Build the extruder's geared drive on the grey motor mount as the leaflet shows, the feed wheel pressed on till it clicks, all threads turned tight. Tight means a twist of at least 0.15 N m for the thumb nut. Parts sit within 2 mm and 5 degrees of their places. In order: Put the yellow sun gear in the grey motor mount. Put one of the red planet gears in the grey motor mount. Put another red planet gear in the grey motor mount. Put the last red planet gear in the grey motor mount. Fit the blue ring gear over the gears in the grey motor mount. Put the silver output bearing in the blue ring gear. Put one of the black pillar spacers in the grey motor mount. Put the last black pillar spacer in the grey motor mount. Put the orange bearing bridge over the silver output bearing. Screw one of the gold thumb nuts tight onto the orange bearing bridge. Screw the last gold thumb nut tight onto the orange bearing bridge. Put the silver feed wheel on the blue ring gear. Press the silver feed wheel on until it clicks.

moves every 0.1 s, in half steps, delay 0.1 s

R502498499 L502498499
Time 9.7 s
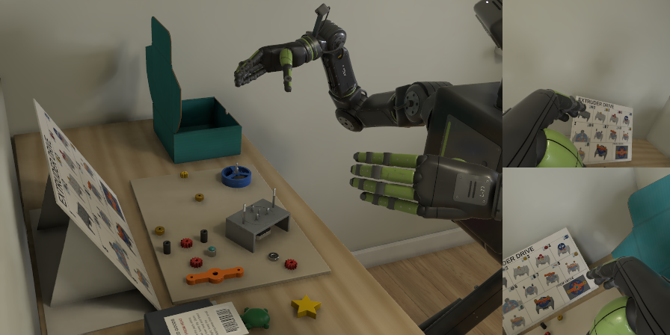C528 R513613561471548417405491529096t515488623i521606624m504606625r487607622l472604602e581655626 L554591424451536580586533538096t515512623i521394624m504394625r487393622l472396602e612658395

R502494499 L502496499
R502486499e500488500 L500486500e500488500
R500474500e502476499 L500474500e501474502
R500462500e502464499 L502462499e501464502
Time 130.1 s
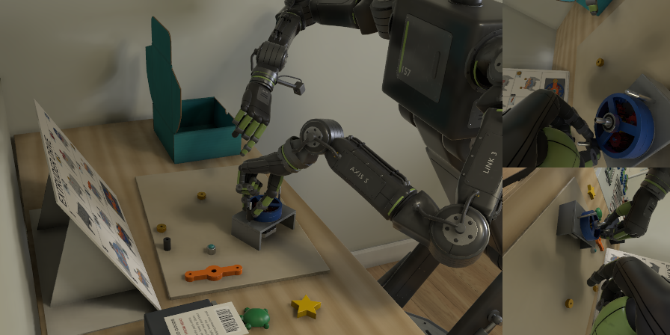C528 R503651561447584488522500403057t515498624i515596626m506543574r490540566l479539559e542593660 L508657501472593476574505433002t515465624i516440626m507456566r490459559l478460554e592634446

Lt500501500i500499500r500501500
Lt500503500i499497500r500501500
Lt500503500i499497500
hold
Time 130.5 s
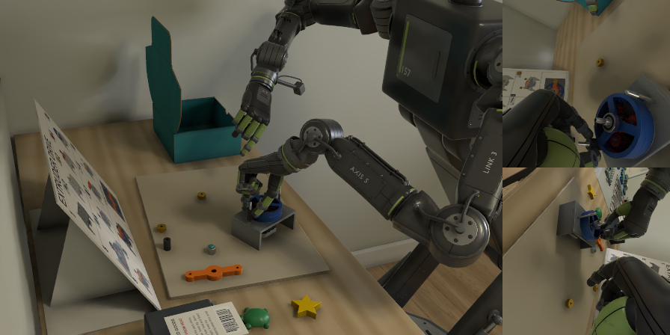C528 R503651561447584488522500403057t515498624i515596626m506543574r490540566l479539559e542593660 L508657501472593476574505433005t515468624i516438626m507456566r490460559l478460553e592634446

Li500498500m500500502r500500502l500500502
Lt500501500m500502504r500500504l500501504
Lm500502504
Lm500501504r500499503l501501503
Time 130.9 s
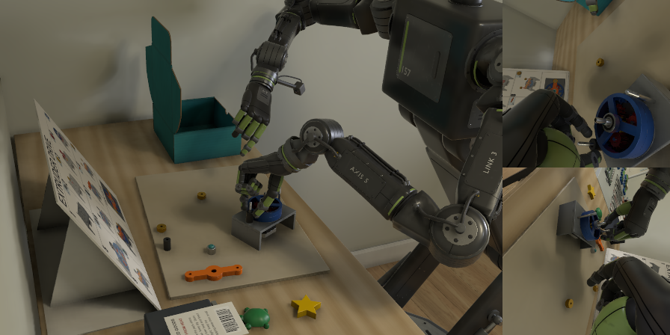C528 R503651561447584488522500403057t515498624i515596626m506543574r490540566l479539559e542593660 L508657501472593476574505433008t515469624i515436626m507457569r490460562l478460556e592634446

Lr500500502
Lm500500502r500500502l500500502
Lm500499502
Lr500500501l500500501
hold
L502494499t500504500i499497500m499499501
L502472499
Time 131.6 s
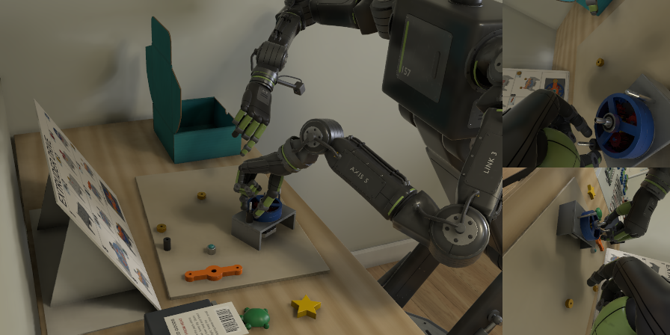C528 R503651561447584488522500403057t515498624i515596626m506543574r490540566l479539559e542593660 L508657501472593476574505433008t515470624i515436626m507457573r490459566l478461559e592634446

L497450499i500498500
L474444493498498501500
L447454486497494499500
L423480480499494498500
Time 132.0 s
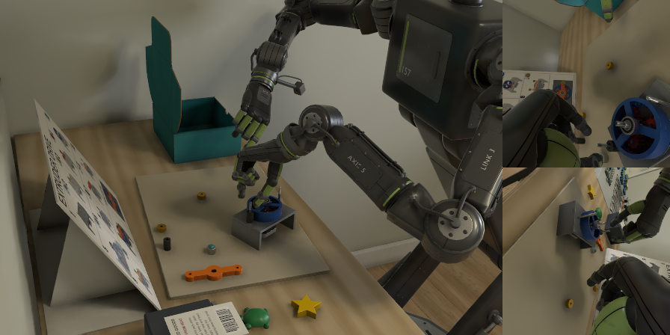C528 R503651561447584488522500403057t515498624i515596626m506543574r490540566l479539559e542593660 L506649501471593476574505433014t515473624i515433626m506456574r490459566l479461560e588630446

L410506477499494498500
L407524476499494498500
L408534478497494499500
L415542478497492499500
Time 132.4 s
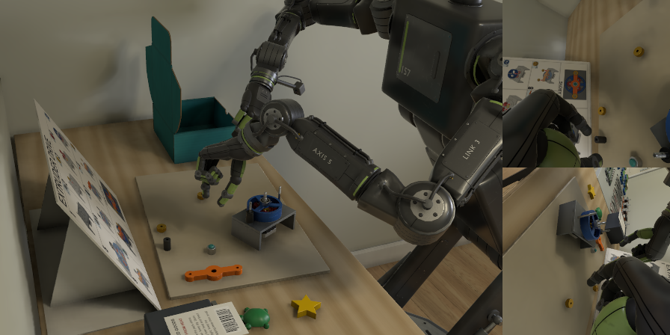C528 R502651561447584488522500403057t515498624i515596626m506543574r490540566l479539559e542593660 L487649496475593474577503437014t515473624i515433626m506456574r490459566l479461560e577626452

L423546480497492499500
L440550484
L459548488498496501500
L479544492
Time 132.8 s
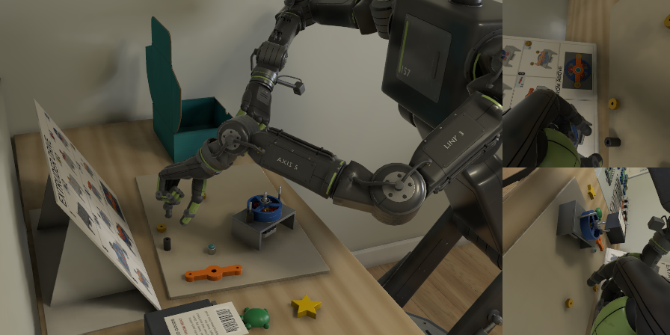C528 R503651561447584488522500403057t515498624i515596626m506543574r490540566l479539559e542593660 L470659492478593471580500441014t515473624i515433626m506456574r490459566l479461560e568623462

L493536497
L503520498498500501500
L503506498
hold
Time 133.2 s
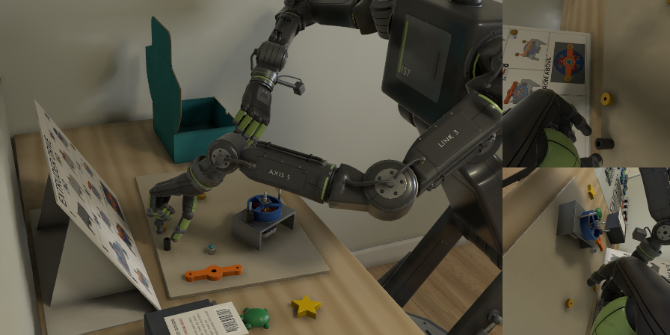C528 R503651561447584488522500403057t515498624i515596626m506543574r490540566l479539559e542593660 L467667492479593470581500442014t515473624i515433626m506456574r490459566l479461560e567624465

hold
L503506501
L504514502
L503516501
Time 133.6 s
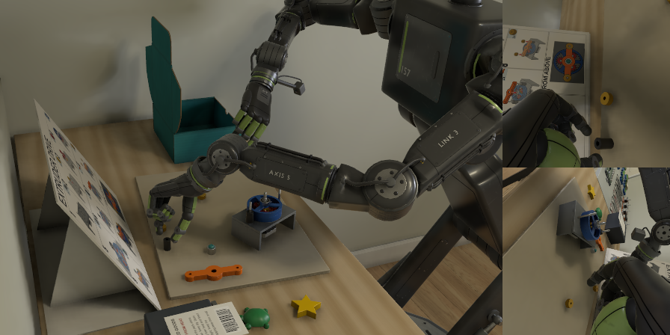C528 R503651561447584488522500403057t515498624i515596626m506543574r490540566l479539559e542593660 L467668492478593470581500442014t515473624i515433626m506456574r490459566l479461560e567624465

L502510499
hold
L503500501
hold
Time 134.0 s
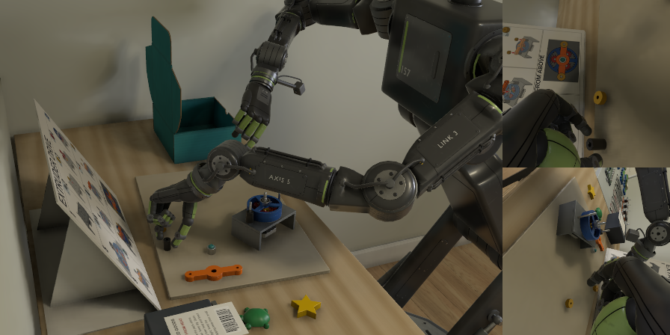C528 R503651561447584488522500403057t515498624i515596626m506543574r490540566l479539559e542593660 L467671492478593470581500442014t515473624i515433626m506456574r490459566l479461560e567625466

hold
Lt500495500i500506500
hold
Lt500495500i500507500
Lt500496500i500507500
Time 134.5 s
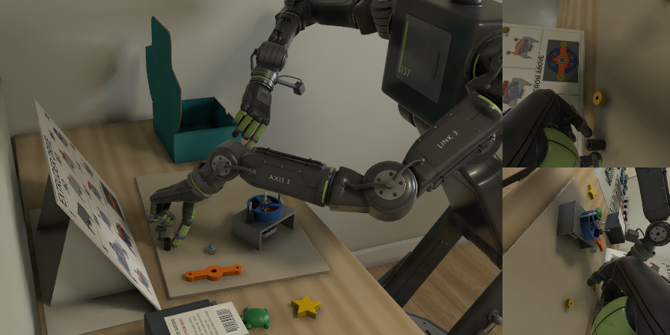C528 R503651561447584488522500403057t515498624i515596626m506543574r490540566l479539559e542593660 L467671492478593470581500442007t515469624i516438626m506456574r490459566l479461560e567625466

Lt500496500i500506500
Lt501500500i500503499
Lt501496498i501506497m500500499r500500499l500500499
Lt501494498i501507497m500500497r500500497l501500497
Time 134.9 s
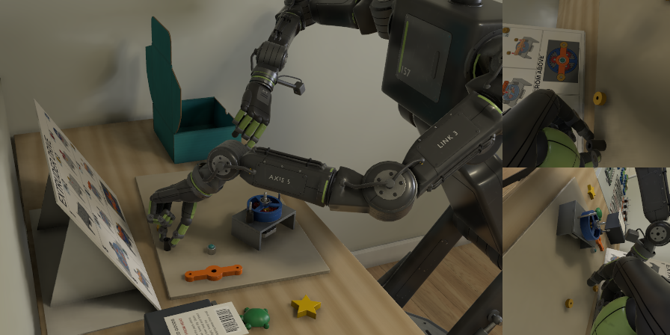C528 R503651561447584488522500403057t515498624i515596626m506543574r490540566l479539559e542593660 L467671492478593470581500442004t515468625i516442626m506456574r490459566l479461560e567625466

Lt500492498
Lm500500497r500500497l501500497
L503494498t500494499m500500497r500500497
L503478498m500500497l500499498
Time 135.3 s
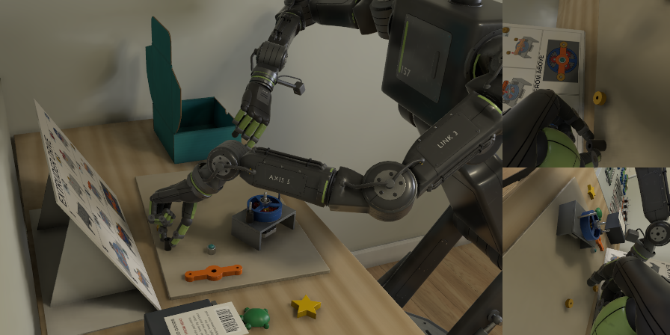C528 R503651561447584488522500403057t515498624i515596626m506543574r490540566l479539559e542593660 L467671492478593470581500442003t515468624i516443625m506456571r490460562l479461556e567625466

L506460501
L521444508500502500500m500500497r499499498l500499499
L541434517500504500500
L558434525500504500500
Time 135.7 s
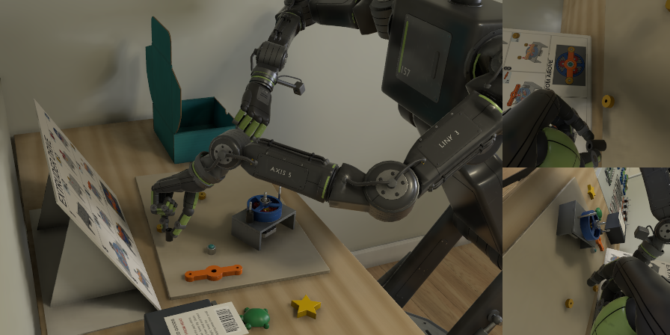C528 R503651561447584488522500403057t515498624i515596626m506543574r490540566l479539559e542593660 L468664493478593470581500441004t515468624i516443625m506456568r490459560l479460554e567624464

L572438532500504500500
L582444536502506499500e523502469
L586450538502506499500
L587456540
